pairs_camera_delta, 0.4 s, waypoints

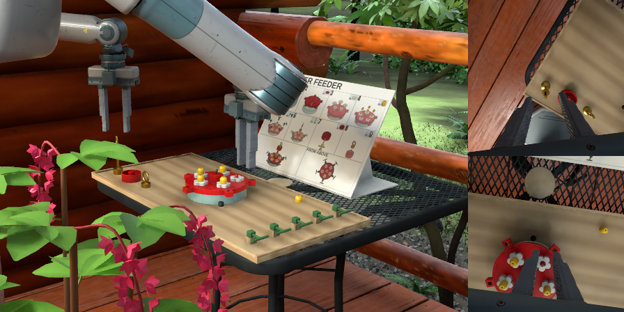R 31 14 1683, -1 96 27, 61 22 -76, 26. L -323 -80 1827, 0 96 27, 98 5 -19, 49. Camera 1292, 0 -96 -27

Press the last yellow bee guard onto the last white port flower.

R: position x=+129 y=+52 z=-54 grip=+6 | L: position x=+0 y=+0 z=+0
